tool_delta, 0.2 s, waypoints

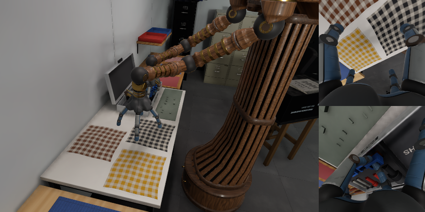R -19 741 1382, 3 98 19, -98 -1 21, 5, tips 0 -12 178, 146 0 158, 0 14 179, -146 0 158. L -72 640 829, 0 100 0, 2 0 100, 195, tips 0 110 179, 110 0 179, 0 -110 179, -110 0 179. Base. Camera 1640, 3 53 85, 100 -6 0

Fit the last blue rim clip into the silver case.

R501499503500500500495t500506497i500500500m500493496r500500500 L500500500500500500500 B500500500
